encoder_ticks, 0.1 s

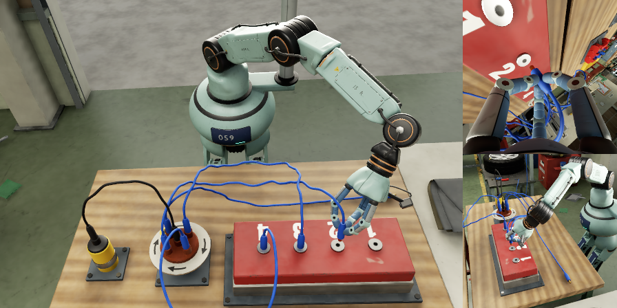R joints -38 52 53 -47 73 101, 620 293 176, 44 -47 -77, 52 -56 64, 9, tips 0 -10 144, 13 6 145, -13 5 145. Torso joints 285. Base. Camera 1177 102 960, -72 -7 -69, -3 100 -7
1610,2634,2651,1513,2878,3195,9,0,-10,144,13,6,145,-13,5,145,285,0,0,2048

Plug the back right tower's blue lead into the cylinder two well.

1610,2634,2659,1510,2871,3203,0,0,-7,143,-7,1,133,9,2,132,285,0,0,2048
